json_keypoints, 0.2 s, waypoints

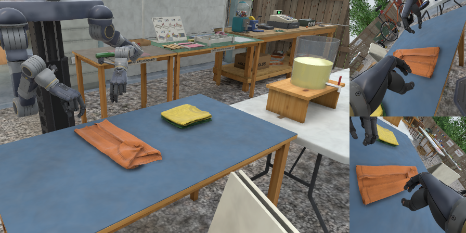R 383 -114 136, 6 8 -100, 73 68 9, 26, tips 15 26 124, 24 67 126, 6 67 126, -10 40 66, -21 39 60. L 301 131 118, 10 -12 -99, -73 67 -15, 26, tips 15 -26 124, 24 -67 125, 6 -67 125, -10 -40 66, -22 -40 59. Base. Camera 1480 -600 639, -66 63 -41, 68 73 3
{"right": {"points": [375.9, -123.5, 255.2, 366.2, -129.7, 133.6, 399.5, -98.9, 137.9], "thumb": [14.6, 26.4, 124.2], "index": [23.5, 66.7, 125.7], "middle": [6.2, 67.2, 125.6], "ring": [-10.0, 39.8, 66.4], "little": [-21.0, 38.7, 59.6]}, "left": {"points": [289.7, 146.4, 236.4, 284.5, 146.7, 114.4, 317.8, 116.2, 121.4], "thumb": [15.2, -26.4, 124.4], "index": [23.6, -67.1, 125.2], "middle": [6.2, -67.3, 125.1], "ring": [-9.8, -40.3, 65.7], "little": [-21.7, -39.6, 59.2]}, "base": [0.0, 0.0, 0.000]}

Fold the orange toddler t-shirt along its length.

{"right": {"points": [349.3, -117.8, 244.5, 337.0, -121.9, 123.0, 371.9, -92.5, 127.1], "thumb": [14.8, 26.6, 124.2], "index": [23.5, 67.3, 125.7], "middle": [6.2, 67.3, 125.5], "ring": [-10.1, 39.9, 65.5], "little": [-20.7, 38.6, 59.7]}, "left": {"points": [290.2, 134.3, 230.4, 281.8, 134.2, 108.5, 316.6, 105.2, 114.8], "thumb": [15.4, -26.4, 124.4], "index": [23.6, -66.7, 125.2], "middle": [6.2, -66.9, 125.1], "ring": [-9.8, -40.3, 65.8], "little": [-21.5, -39.6, 59.2]}, "base": [0.1, 0.0, 0.000]}
